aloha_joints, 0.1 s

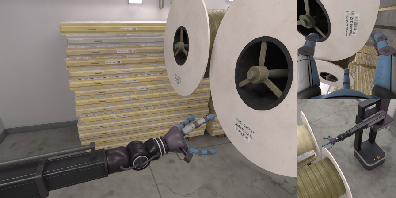R joints 86 109 137 -3 11 -151, 111 -926 1276, 7 -98 18, 46 -13 -88, 142, tips 0 -82 147, 71 41 147, -71 41 147. Torso joints 751. Camera -344 -598 1633, 87 -24 -42, -26 -97 1
[1.507, 0.109, 0.137, -0.045, 0.184, -2.634, 1.00, 0.000, -0.082, 0.147, 0.071, 0.041, 0.147, -0.071, 0.041, 0.147, 0.751]

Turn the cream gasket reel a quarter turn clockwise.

[1.576, 0.116, 0.144, -0.055, 0.307, -2.663, 1.00, 0.000, -0.082, 0.147, 0.071, 0.041, 0.147, -0.071, 0.041, 0.147, 0.751]
